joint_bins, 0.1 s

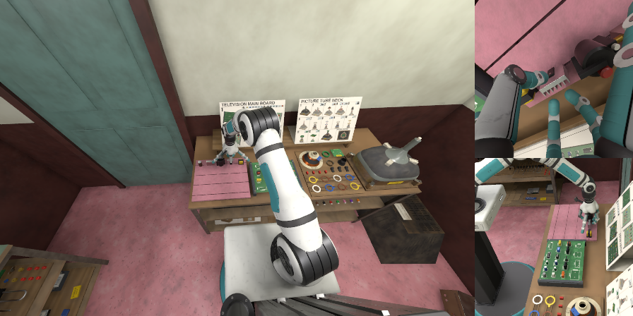R joints -16 57 80 0 43 17, 657 175 75, 0 0 -100, 100 0 0, 36, tips 0 -26 146, 113 -37 129, 15 21 147, -15 21 146, -112 -37 129. Torso joints 671. Base. Camera 18 182 909, 61 -5 -79, -8 -100 0

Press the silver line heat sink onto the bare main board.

128 131 127 128 125 128 44 128 129 128 128 128 128 127 127 128 129 126 128 128 128 128 128 128 128 128
